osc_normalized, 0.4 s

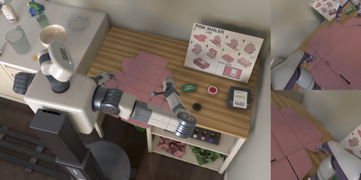R 456 -394 823, 19 6 -98, 94 27 20, 96, tips 15 -9 123, 21 106 124, 4 106 125, -13 107 122, -28 104 102. L 398 -26 844, 19 -10 -98, -86 46 -21, 96, tips 15 11 123, 21 -106 124, 4 -106 125, -13 -107 122, -28 -104 102. Base. Camera -503 -559 2399, 49 19 -85, 26 -96 -7

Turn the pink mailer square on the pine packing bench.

[0.000, 0.000, 0.000, 0.000, 0.000, 0.000, -1.00, 0.000, 0.000, 0.000, 0.000, 0.000, 0.000, 0.000, 0.000, 0.000, 0.000, 0.000, 0.000, 0.000, 0.000, 0.000, 0.577, -0.014, 0.006, 0.007, 0.006, -0.077, -1.00, 0.000, 0.000, 0.000, 0.000, 0.000, 0.000, 0.000, 0.000, 0.000, 0.000, 0.000, 0.000, 0.000, 0.000, 0.000, 0.000, 0.000, 0.000]
